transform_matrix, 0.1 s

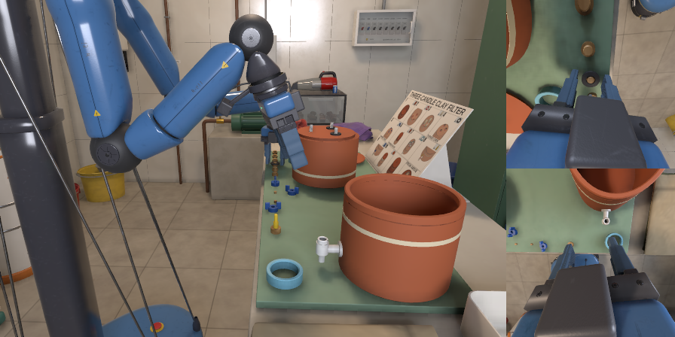R 426 -301 1027, 34 -7 -94, -9 -100 4, 62. L 548 245 835, 0 0 -100, -86 51 0, 44. Base. Camera 216 -897 1223, 20 92 -33, 98 -22 -1
right matrix: 0.935 -0.090 0.343 0.426 -0.072 -0.995 -0.067 -0.301 0.348 0.038 -0.937 1.027; gripper: 0.062
left matrix: -0.506 -0.862 -0.004 0.548 -0.862 0.506 0.003 0.245 0.000 0.005 -1.000 0.835; gripper: 0.044
base: 0.000 0.000 0.000

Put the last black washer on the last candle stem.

left matrix: -0.507 -0.862 -0.002 0.548 -0.862 0.507 0.003 0.245 -0.001 0.003 -1.000 0.835; gripper: 0.029
